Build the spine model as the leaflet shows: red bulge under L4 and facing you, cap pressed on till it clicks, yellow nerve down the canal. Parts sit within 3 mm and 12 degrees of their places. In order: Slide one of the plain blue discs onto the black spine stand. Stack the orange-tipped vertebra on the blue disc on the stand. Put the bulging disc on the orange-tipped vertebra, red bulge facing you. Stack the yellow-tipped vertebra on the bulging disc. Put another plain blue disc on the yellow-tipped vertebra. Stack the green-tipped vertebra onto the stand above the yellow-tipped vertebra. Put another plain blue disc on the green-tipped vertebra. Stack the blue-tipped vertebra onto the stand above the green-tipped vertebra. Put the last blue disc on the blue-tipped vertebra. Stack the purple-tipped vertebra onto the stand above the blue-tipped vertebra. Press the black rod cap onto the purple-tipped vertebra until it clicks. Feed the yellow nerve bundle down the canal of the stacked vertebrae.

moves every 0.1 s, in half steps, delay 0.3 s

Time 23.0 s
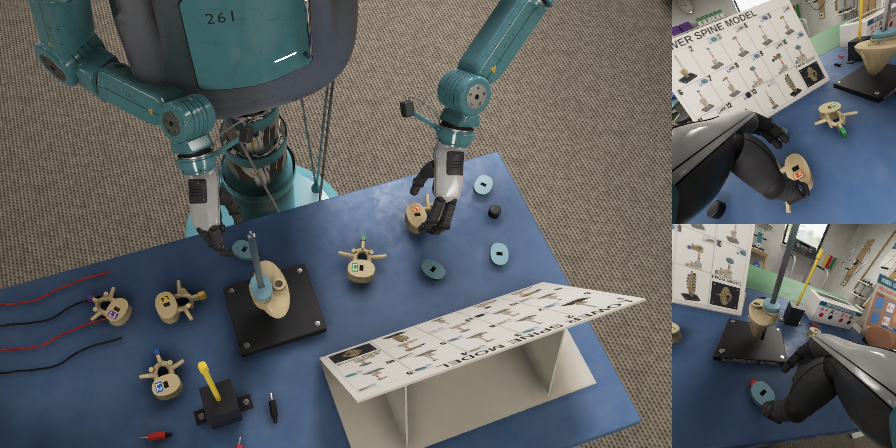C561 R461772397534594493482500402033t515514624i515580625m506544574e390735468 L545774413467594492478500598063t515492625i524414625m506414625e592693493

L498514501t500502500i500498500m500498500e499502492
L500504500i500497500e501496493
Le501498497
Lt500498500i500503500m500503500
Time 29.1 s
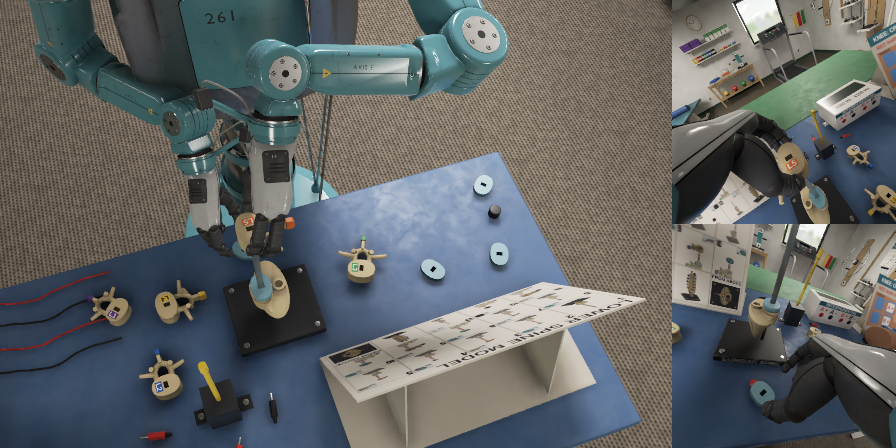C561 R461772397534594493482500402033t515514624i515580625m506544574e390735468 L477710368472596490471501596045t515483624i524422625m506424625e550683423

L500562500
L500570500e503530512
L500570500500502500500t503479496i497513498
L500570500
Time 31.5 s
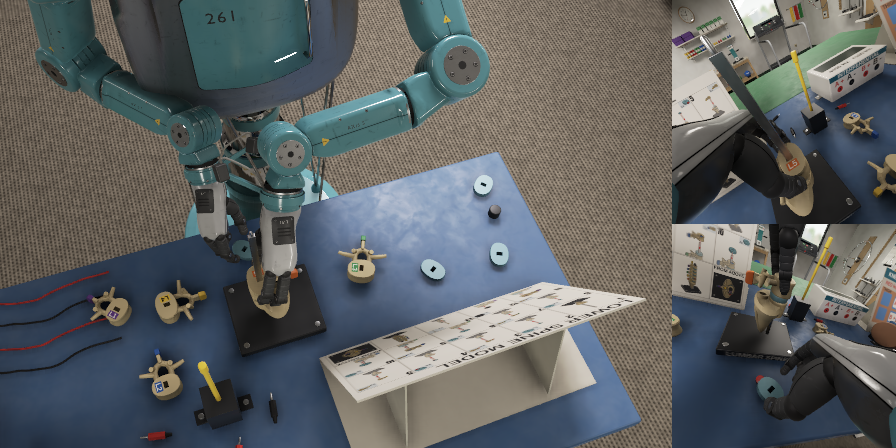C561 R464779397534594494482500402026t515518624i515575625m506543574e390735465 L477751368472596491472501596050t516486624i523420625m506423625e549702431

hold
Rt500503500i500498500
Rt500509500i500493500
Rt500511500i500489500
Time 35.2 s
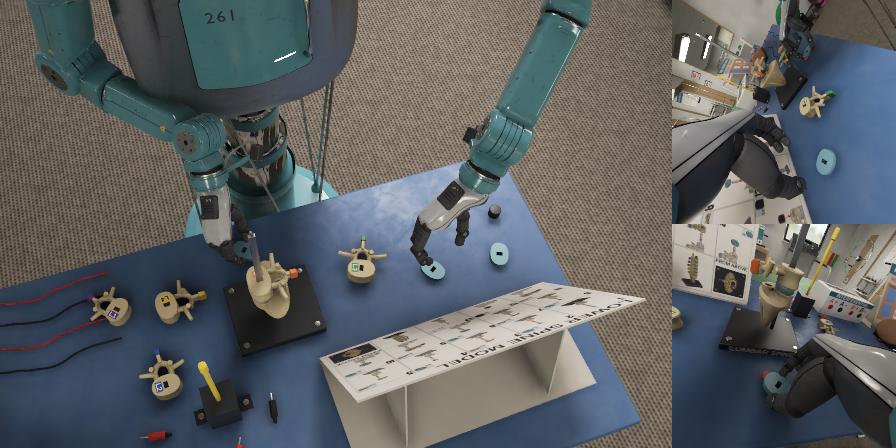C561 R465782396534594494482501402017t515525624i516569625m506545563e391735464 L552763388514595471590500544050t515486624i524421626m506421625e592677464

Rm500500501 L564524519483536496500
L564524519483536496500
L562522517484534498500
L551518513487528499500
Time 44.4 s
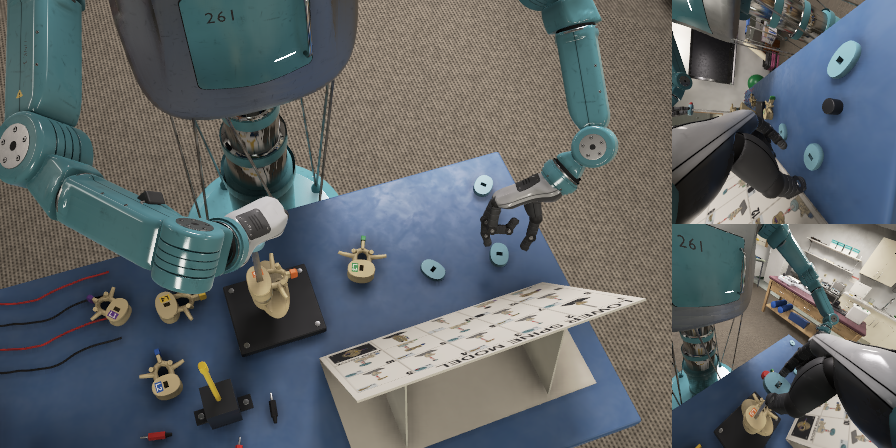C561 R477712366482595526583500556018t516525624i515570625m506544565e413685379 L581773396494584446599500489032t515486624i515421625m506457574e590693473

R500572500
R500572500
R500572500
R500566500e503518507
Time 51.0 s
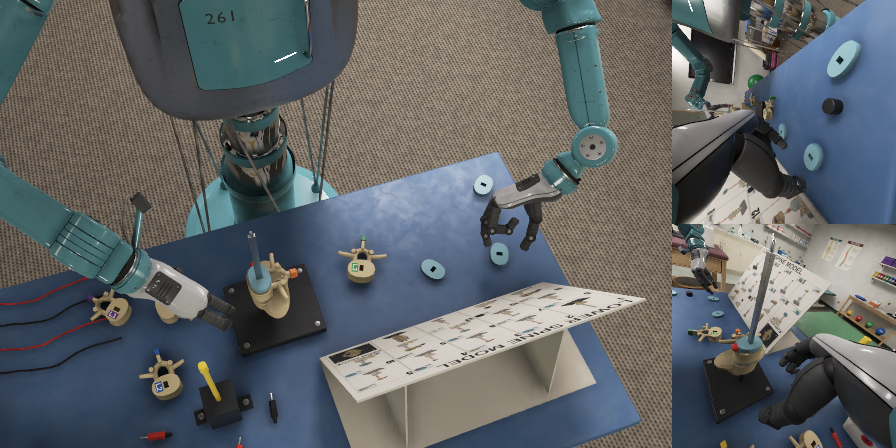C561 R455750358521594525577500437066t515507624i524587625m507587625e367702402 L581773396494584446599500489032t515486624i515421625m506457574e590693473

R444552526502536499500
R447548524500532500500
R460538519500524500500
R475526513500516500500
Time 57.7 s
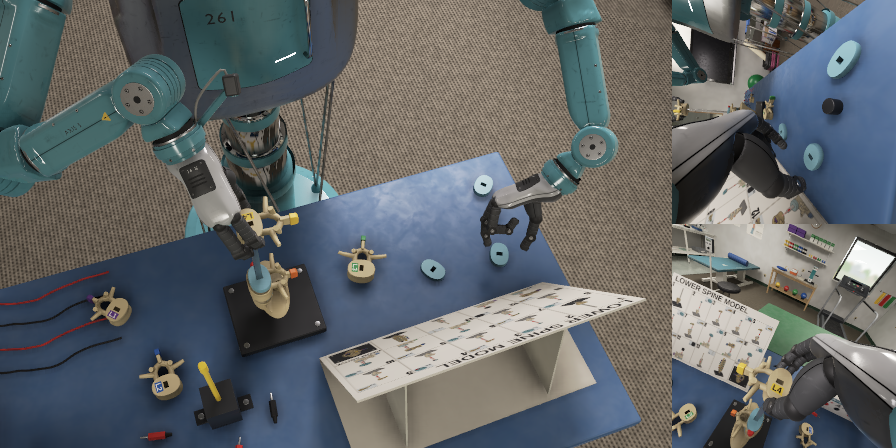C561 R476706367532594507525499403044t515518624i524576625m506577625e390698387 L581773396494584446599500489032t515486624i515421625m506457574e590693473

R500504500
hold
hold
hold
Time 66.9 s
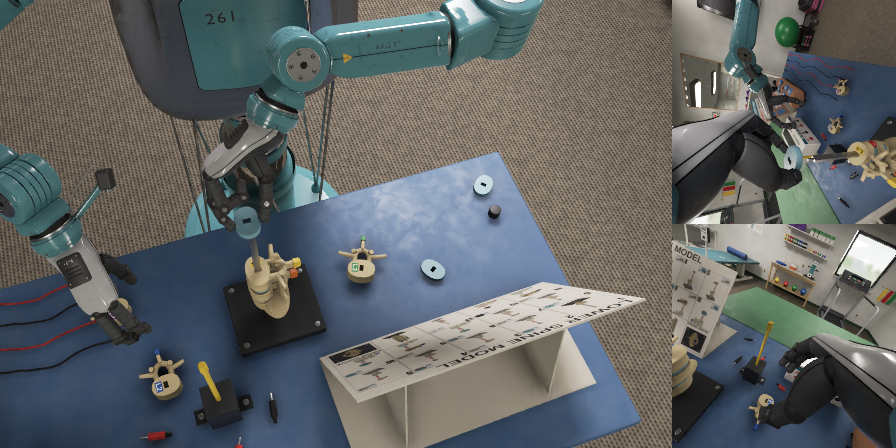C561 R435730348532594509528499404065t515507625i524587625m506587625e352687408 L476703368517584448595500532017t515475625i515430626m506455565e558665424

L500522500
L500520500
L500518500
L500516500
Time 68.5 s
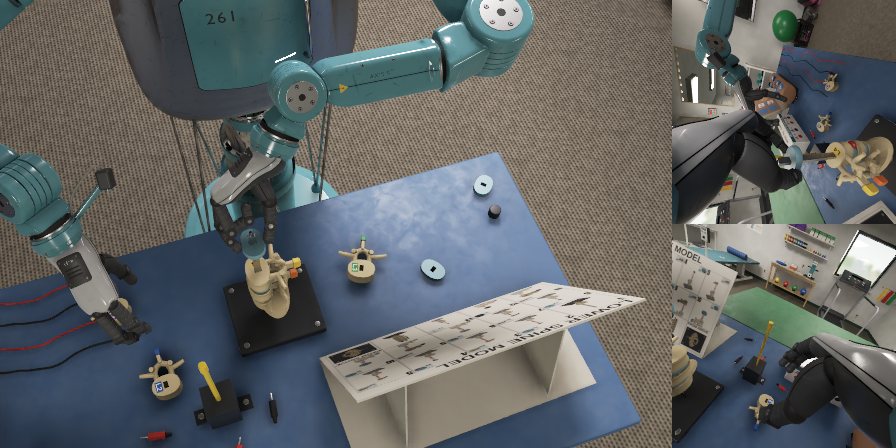C561 R435730348532594509528499404065t515507625i524587625m506587625e352687408 L476720368519584449594500535017t515475625i515430626m506455565e558675424

L500552500
L500536500
L500524500
L500512500
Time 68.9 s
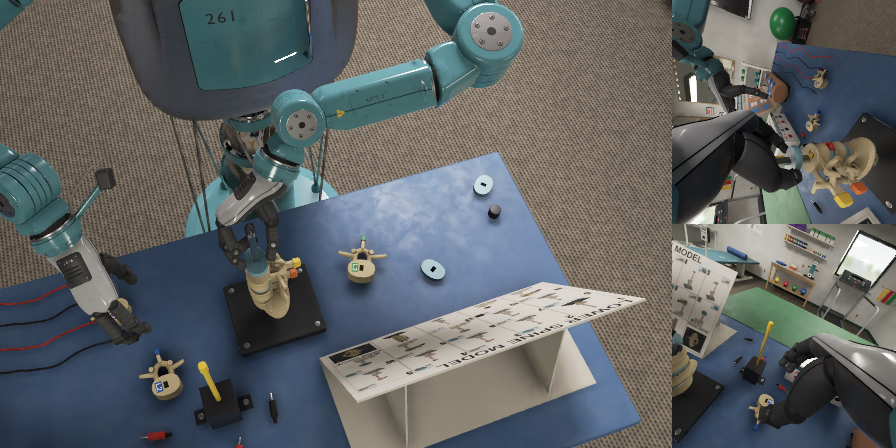C561 R435730348532594509528499404065t515507625i524587625m506587625e352687408 L476732368519584449594500535017t515475625i516430625m506455565e557683426

hold
hold
hold
Lt500497499i500503499
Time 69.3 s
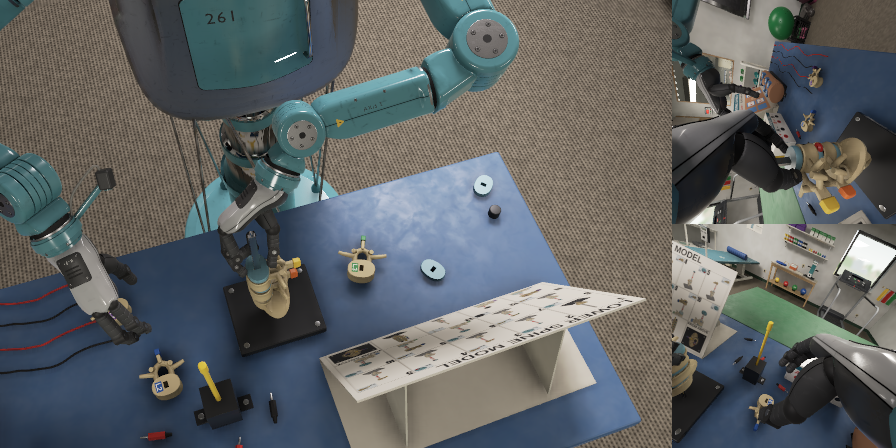C561 R435730348532594509528499404065t515507625i524587625m506587625e352687408 L476738368519584449594500535017t515475625i516430625m506455565e556687427

Lt501500500i500501500
Lt500501500i500499500
Lt500501500i500498500
Lt500502500i500498500
Lt500503500i500497500
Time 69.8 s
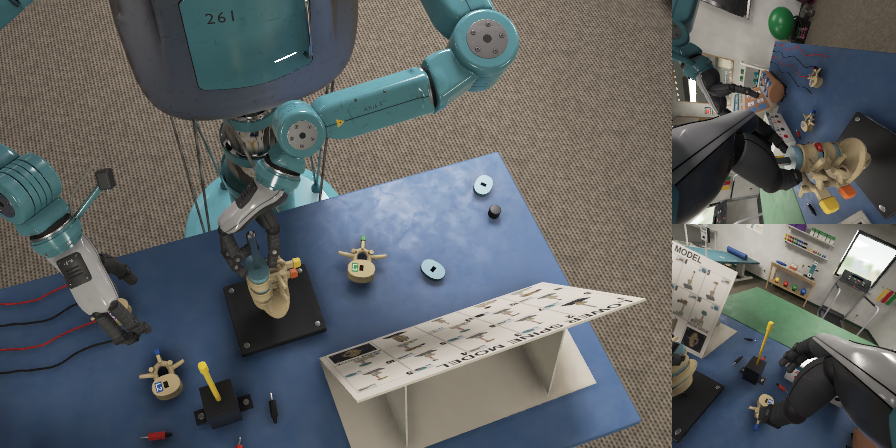C561 R435730348532594509529499404065t515507625i524587625m506587625e352687408 L476738368519584449594500535018t515476625i515430625m506455565e556687427

Lt500505500i500497500m500501503
Lm500501505
Lt500502500m500501507
hold
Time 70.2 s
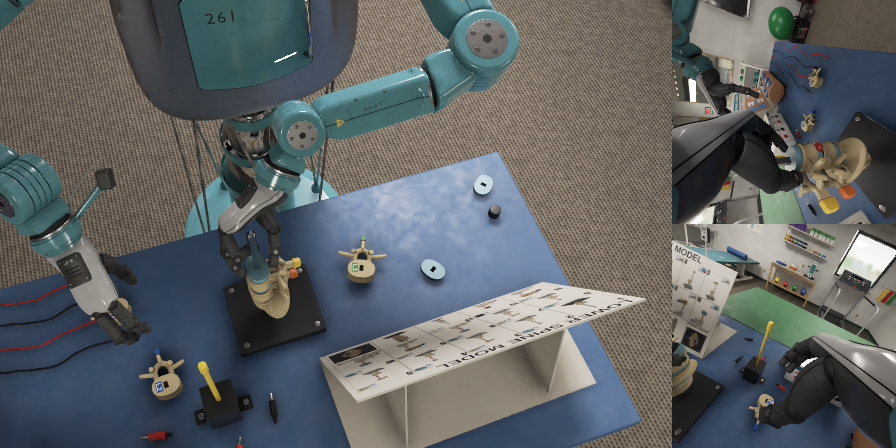C561 R435730348532594509529499404065t515507625i524587625m506587625e352687408 L476738368519584449594500535022t515478625i515427625m506455565e556687427

R505496507501500502500t500502500i500499500m500499500 L499492503t500504500i500496500
R513490521499500507500t500506500i500497500m500497500 L496480510m500500503
R524478542495498515500t500502500i500499500m500499500 L497466525503498501500i500496500
R538466564494496522500t500499500 L506450539505496502500
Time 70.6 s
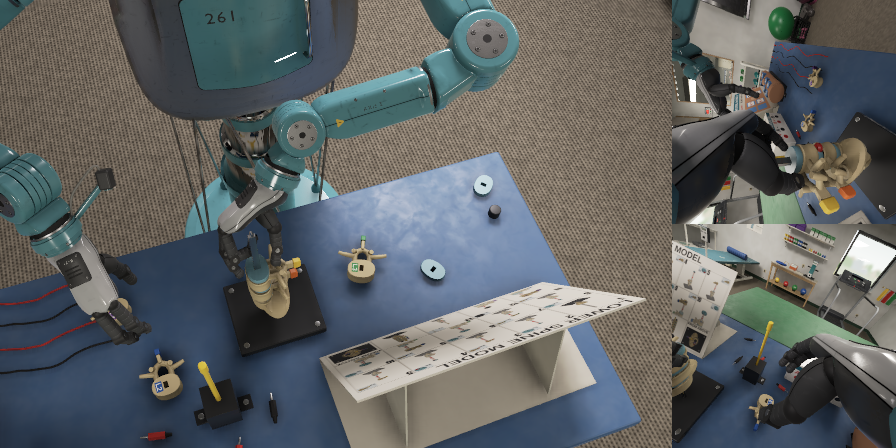C561 R435730348532594509528499404065t515507625i524587625m506587625e352687408 L476738368519584449594500535025t515481625i515425625m506457572e556687427

R550458579493496529500 L529454548510494504500i500499500
R557456584490496533500 L561478552518492507500
R562458587490494533500 L586500549524488510500
R570464588490492533500e629508420 L594512543526486511500e578486561
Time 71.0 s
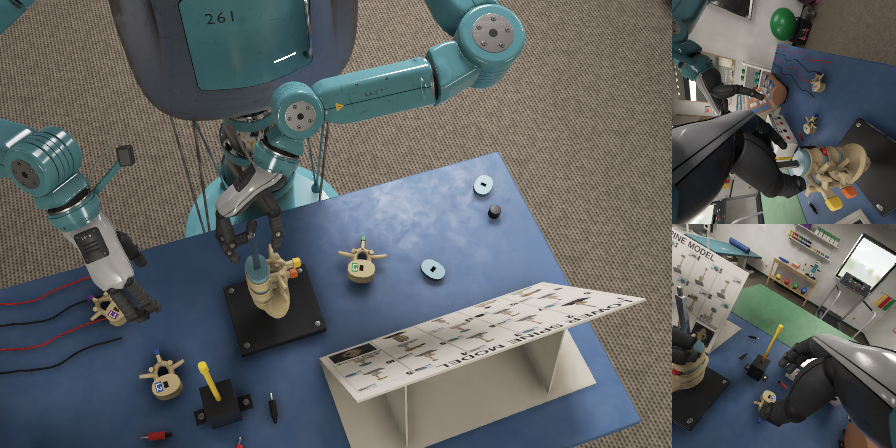C561 R440725356522597507530500405061t515510625i524585625m506585625e354688405 L476731373519585450593500536031t515485625i515421625m506457574e558684427

R574474582490490533500e642480419 L592522533527486513500e570488564
R574484573490486528500e638444425 L587530522525486513500e559494562
R577494565491484525500e633410435 L583538513523486514500e548500558
R584510556490480524500e636410456 L586548507523484514500e539502555
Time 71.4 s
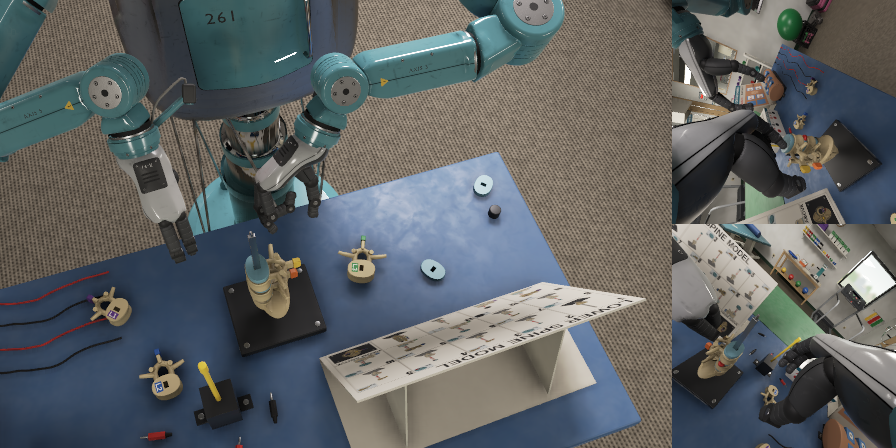C561 R452717375499600499533500406063t515508625i524586625m506586625e375693391 L492729384516592465590500543031t515485625i515421625m506457575e573681437

R592524548491476521500e635428480 L588554504526482515500
R595542536493472514500e616442497 L589560499526482515500
R594554521493470509500e594466508 L588562493524482516500
R588564513495468509500e575498514 L586564492523480519500
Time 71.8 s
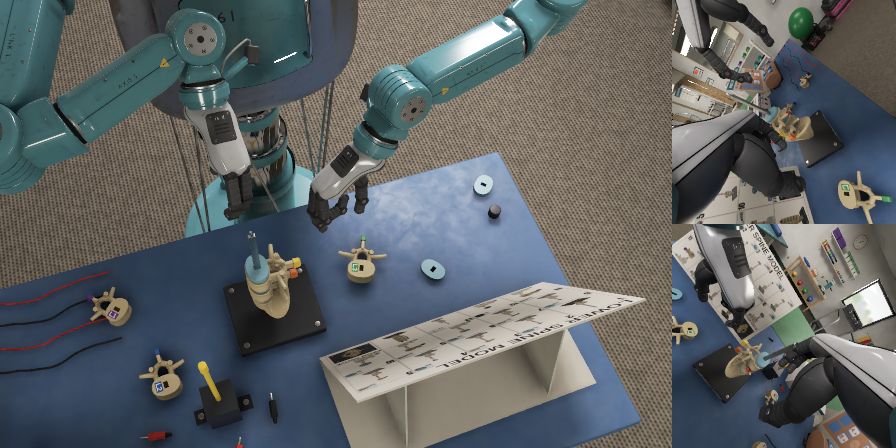C561 R466715387482598491542499409063t515508625i524586625m506586625e405678378 L508736388510598482586501552032t515485625i515421625m506457575e584680450

R582570509494464507500 L585566490521480519500
R575572503493462505500e542538517 L584568488521480519500
R567572500493462505500e531540517 L582568489519482520500
R558572497493462505500 L578564489517482519500
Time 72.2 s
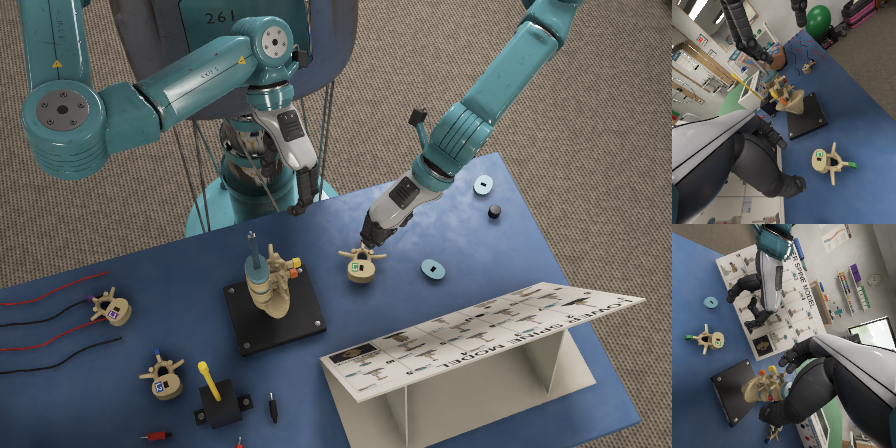C561 R486725393474595480560500420063t515508625i524586625m506586625e427670379 L527749388499600501578500563032t515485625i515421625m506457575e588683457

R550572494493460505500 L570558490516484517500
R544572490493460503500 L552544493512488512500
R539572490490462502500 L533528495508492508500
R532572489490462502500 L518514497
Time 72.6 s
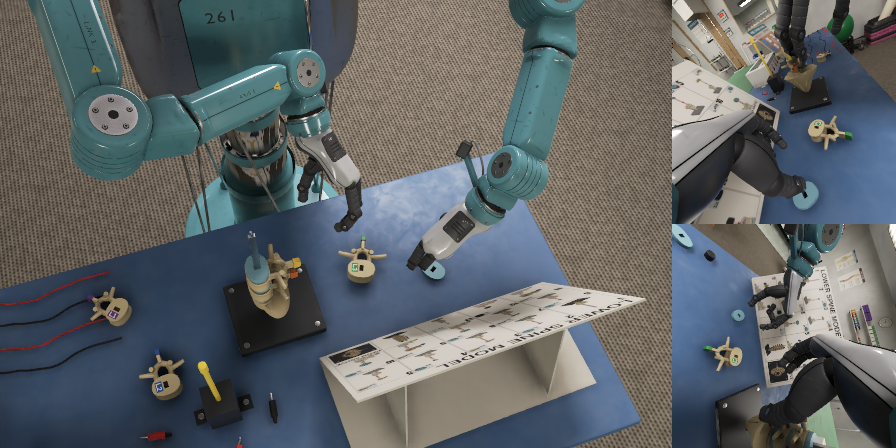C561 R503742393476591467581500442063t515508625i524586625m506586625e436677383 L546765386481597516567500575032t515485625i515421625m506457575e585692459

R529570488492462501500e492548512
R527568487492464501500e479562513
R522562486492466501500e477564516 L500498500500500500500
R515548489494474500500e481548512
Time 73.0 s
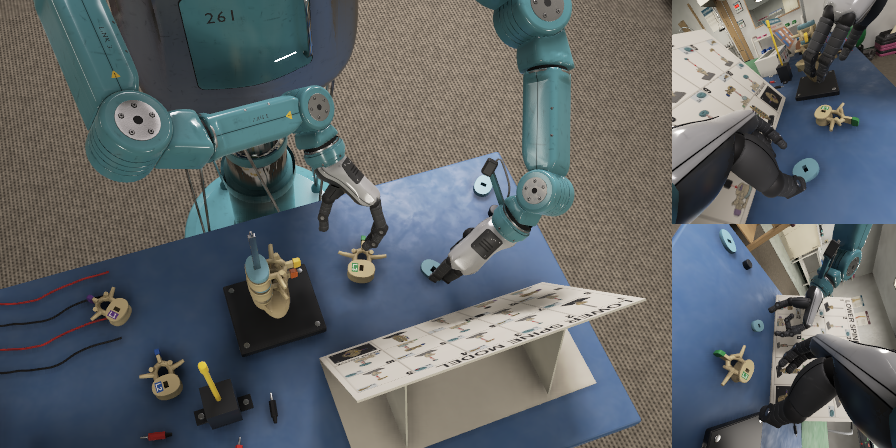C561 R512757390484587454594500466063t515508625i524586625m506586625e439683386 L554772385473594521562500579032t515485625i515421625m506457575e581697456

R508532494497482499500e486530508 L500500500
R504516498
R501504497499498498500
hold
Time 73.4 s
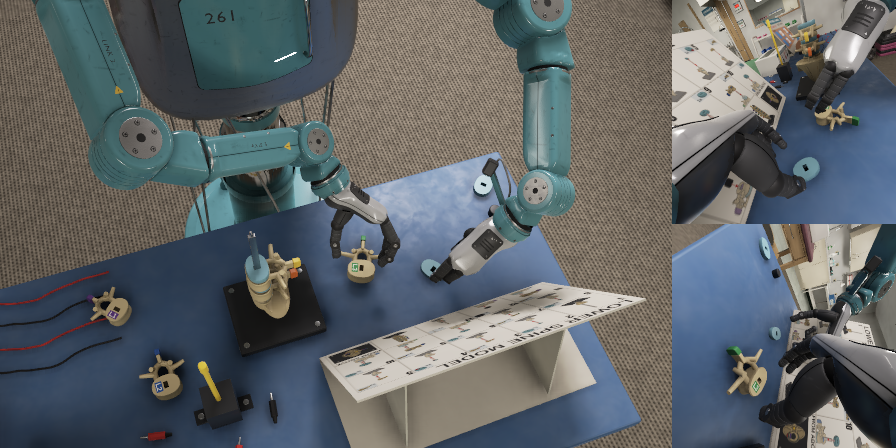C561 R517769387494584446599501489063t515508625i524586625m506586625e437695389 L554772385473594521562500579032t515485625i515421625m506457575e581697456

hold
hold
R500512500t500502500i500497500m500497500
R502524499i500498500m500498500
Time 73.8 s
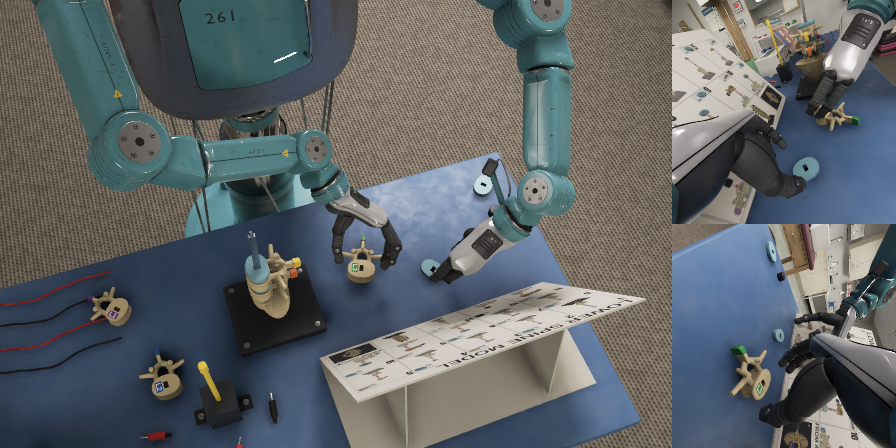C561 R518771387496584445600500493063t515508625i524586625m506586625e436697389 L554772385473594521562500579032t515485625i515421625m506457575e581697456

R502532499t500510500i499495500m500495500
R502536499t500501500i500499500m500499500
R500532500t500507499i500496499m500496499
R500524500t500497500i500501500m500501500
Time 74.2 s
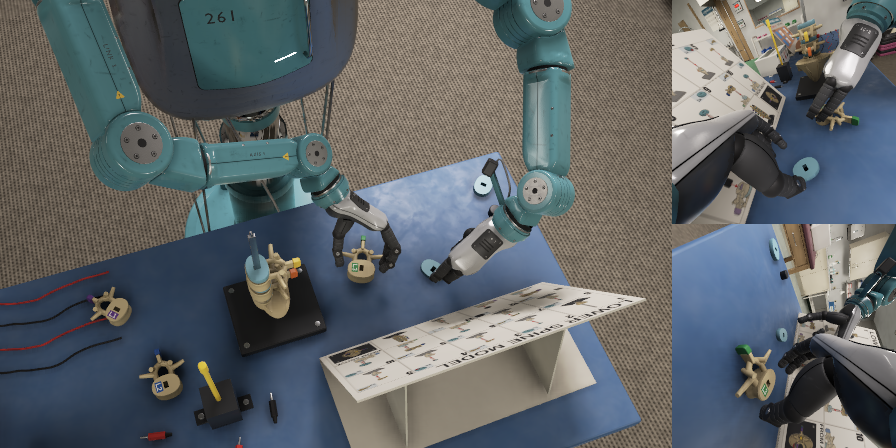C561 R518775387496584445600500493059t515510625i524584625m506584625e436698390 L554772385473594521562500579032t515485625i515421625m506457575e581697456

R500512500500500500500t500497500
hold
hold
Rt500506500i500494500m500494500
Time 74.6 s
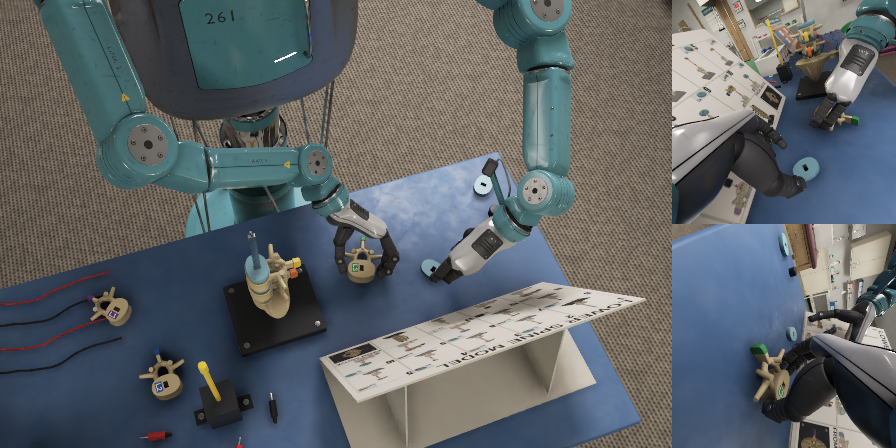C561 R518781386496584446600500493053t515514624i524581625m506582625e436702393 L554772385473594521562500579032t515485625i515421625m506457575e581697456

Rt500512500i500488500m500488500
Rt500508500i500492500m500492500
Rt500505499i500499499m500499499
Rt501513497i499496499m500497498
Rt502521495i499492498m500492497
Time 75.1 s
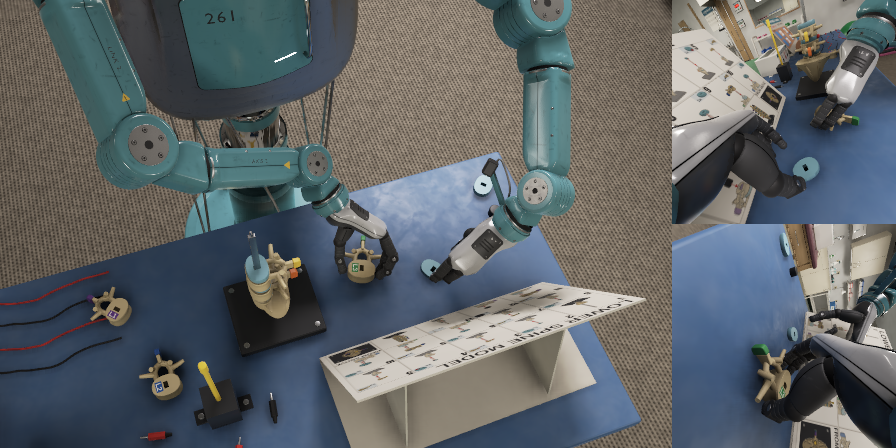C561 R518781387496584446600500493050t515514625i524579626m506579625e436703393 L554772385473594521562500579032t515485625i515421625m506457575e581697456

Ri499490499
Rt501520496i499488498m500489497
hold
hold
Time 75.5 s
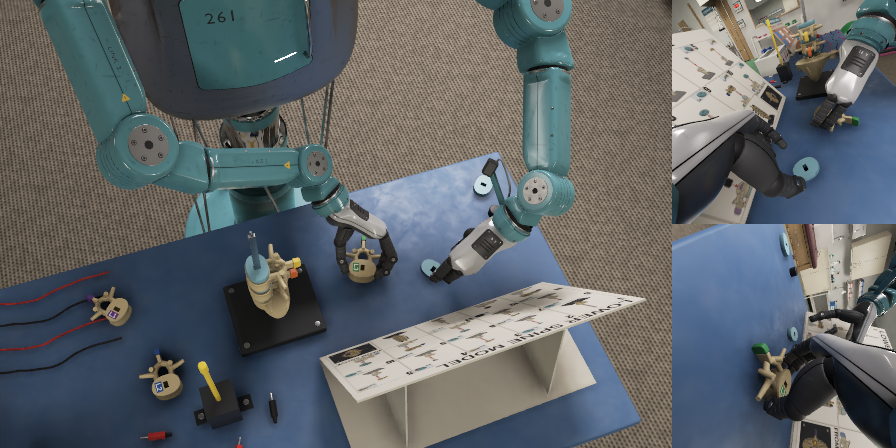C561 R518781387496584446600500493043t515519624i524577625m506576625e436703393 L554772385473594521562500579032t515485625i515421625m506457575e581697456

hold
R500484500
R499464498500502500500
R496440495500508500500e497464477
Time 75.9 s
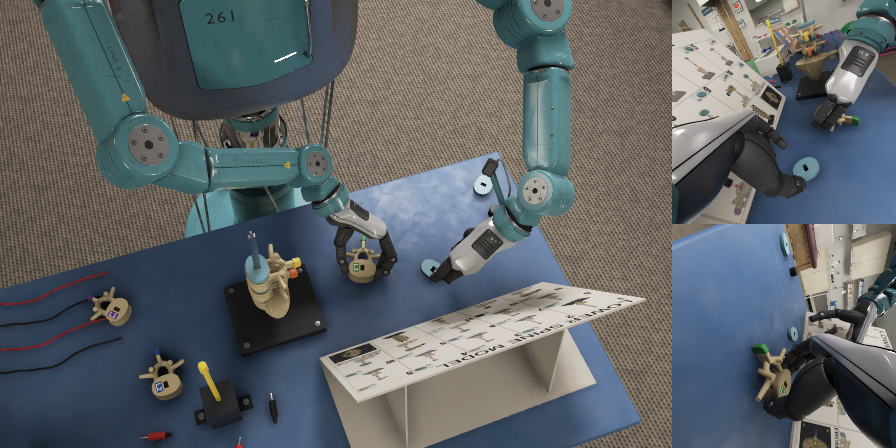C561 R518781387496584446600500493042t515519624i524576625m507576625e436703393 L554772385473594521562500579032t515485625i515421625m506457575e581697456

R494420492502514499500e499454472
R488406488503524501500e497452473
R485400485503530501500e500454478
R482398484502534499500e501454482
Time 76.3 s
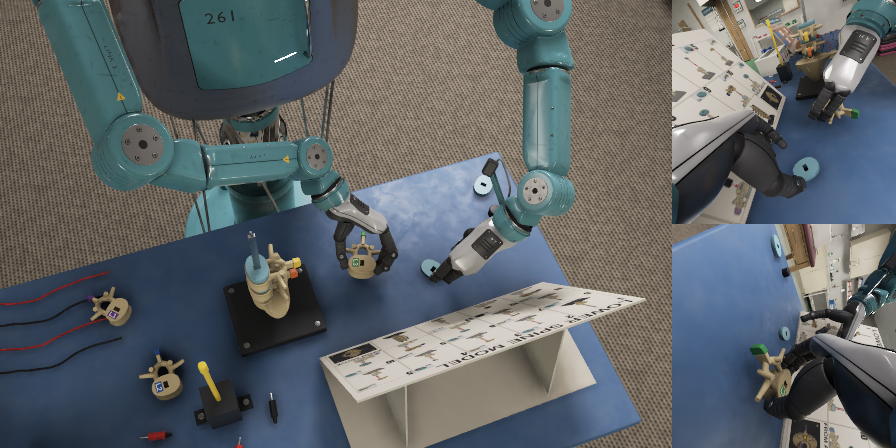C561 R518774386495584446600500490042t515519624i524576625m507576625e436699390 L554772385473594521562500579032t515485625i515421625m506457575e581697456

R479400481502536499500
R476404480503538501500
R471408477501538502500
R465412478498538501500e500460489
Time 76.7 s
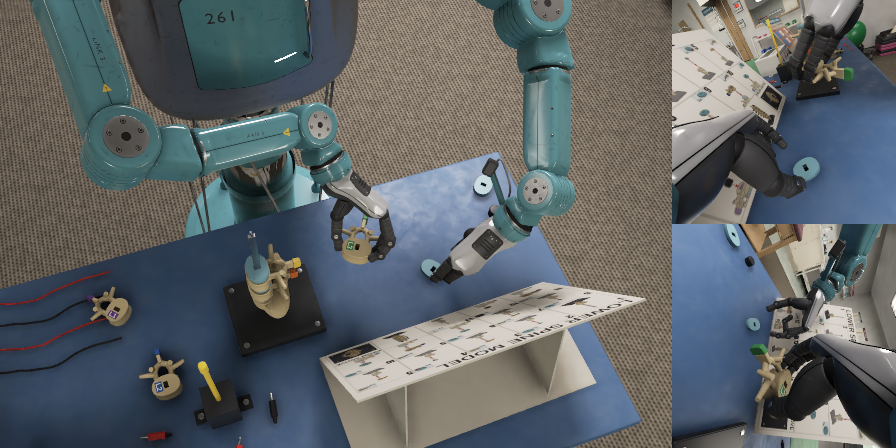C561 R514753383485585450596499470042t515519624i524576625m507576625e435688385 L554772385473594521562500579032t515485625i515421625m506457575e581697456

R458416478500538500500e495460489
R453420476501538502500e491462489
R451422475499536503500
R449424476499536503500e489452489
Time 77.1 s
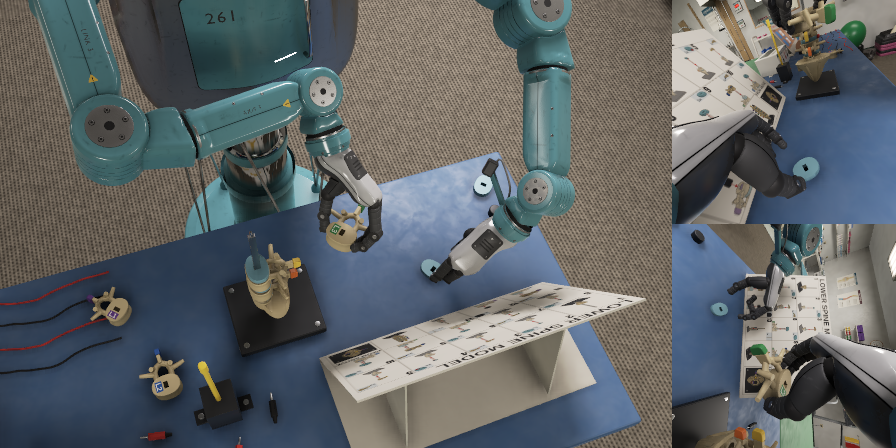C561 R507733379472585456584500446042t515519624i524576625m507576625e434680383 L554772385473594521562500579032t515485625i515421625m506457575e581697456

R446426475499538503500e489426489
R443428474499538503500e486408493
R443430474499538503500e481406497
R444434476499536503500e479412502
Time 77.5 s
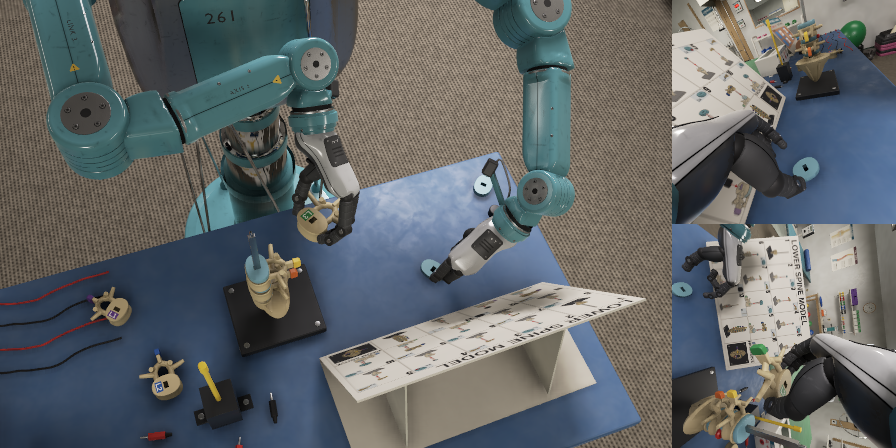C561 R498718375462585464569500428042t515519624i524576625m507576625e432671380 L554772385473594521562500579032t515485625i515421625m506457575e581697456

R448440479499532503500e477420507
R460454482499524503500e482434510
R474470489499516503500e491452510
R489486494500510500500e496476506
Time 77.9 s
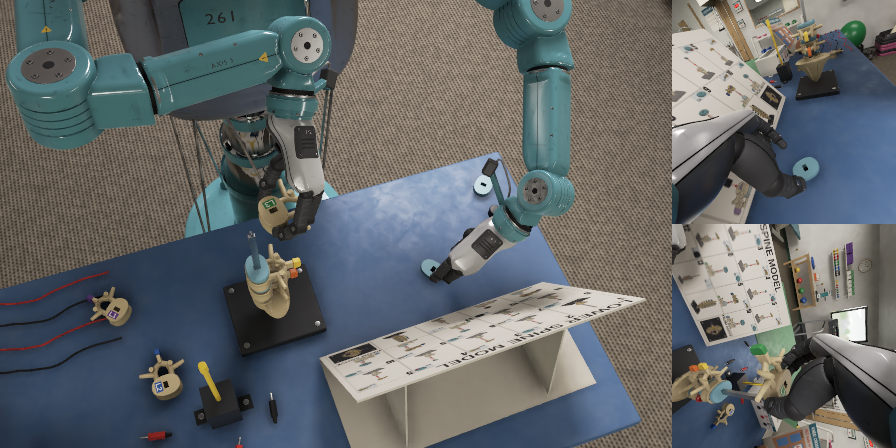C561 R484701370452584476544500410042t515519624i524576625m507576625e427652379 L554772385473594521562500579032t515485625i515421625m506457575e581697456

R497494497500504500500
hold
R500500500
hold
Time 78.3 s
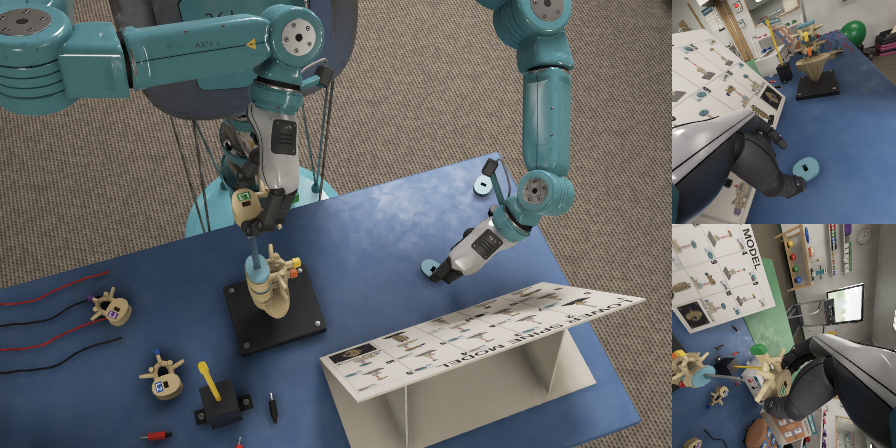C561 R477694367448584483532500405042t515519624i524576625m507576625e424642381 L554772385473594521562500579032t515485625i515421625m506457575e581697456

hold
hold
R501516502501500497500e501494502
R501532502500502496500e501494502
R499542503500502494500e503494503
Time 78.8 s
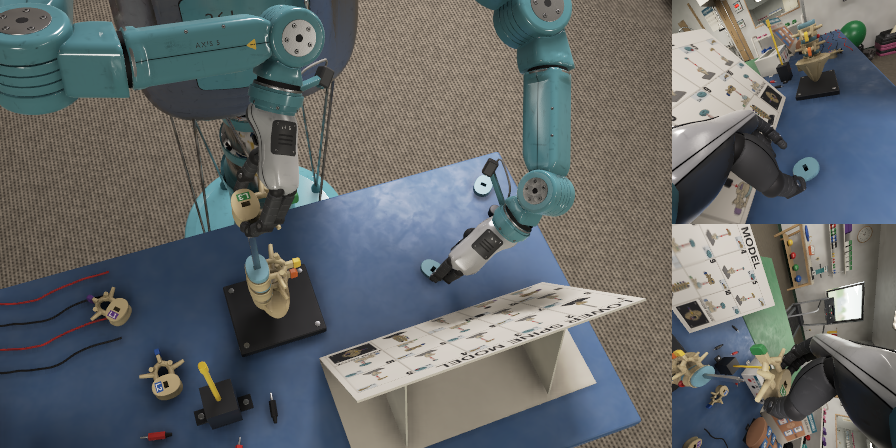C561 R477694367448584483532500405042t515519624i524576625m507576625e424642381 L554772385473594521562500579032t515485625i515421625m506457575e581697456

R499546503501502493500e503494503
R500538500502502495500
R500530500501502497500
R500524500
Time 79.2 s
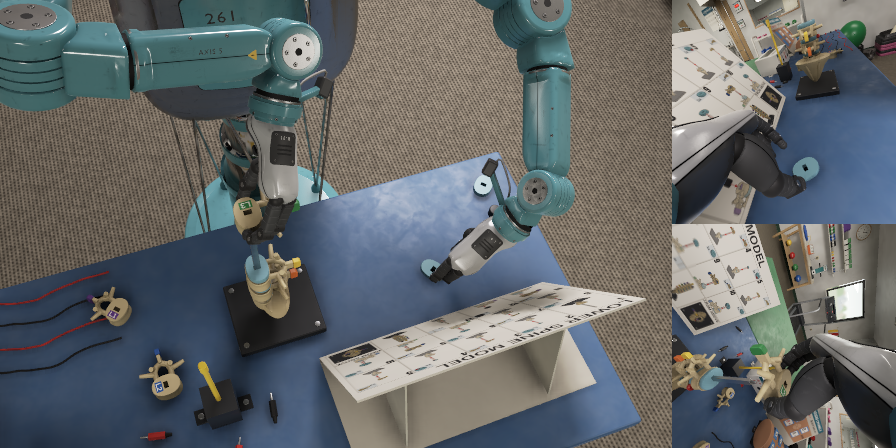C561 R477701368451585483531499405042t515519624i524576625m507576625e425641381 L554772385473594521562500579032t515485625i515421625m506457575e581697456

R500522500499500498500
R501520502
R498518501t503521496m499490498
R500510500
